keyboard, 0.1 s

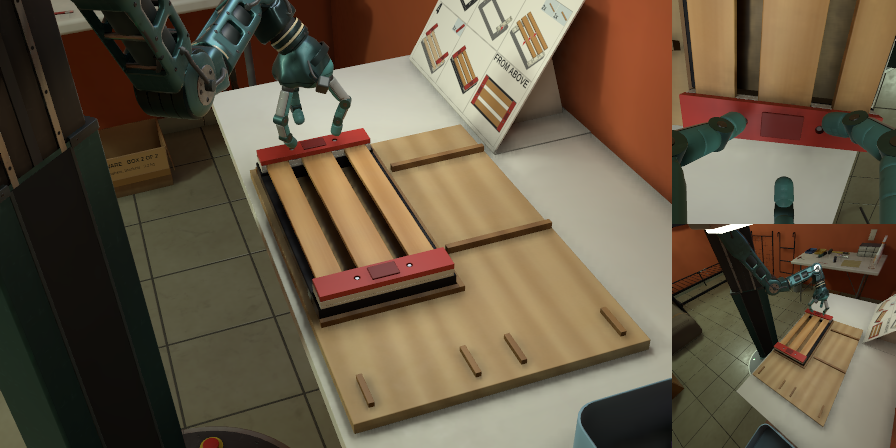R -95 695 1217, 0 100 -1, -99 0 12, 73, tips 0 -45 153, 39 22 152, -38 22 153. Base. Camera 1590, -4 59 80, 100 7 0

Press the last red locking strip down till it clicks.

> a2 f3 w3 q1 x1
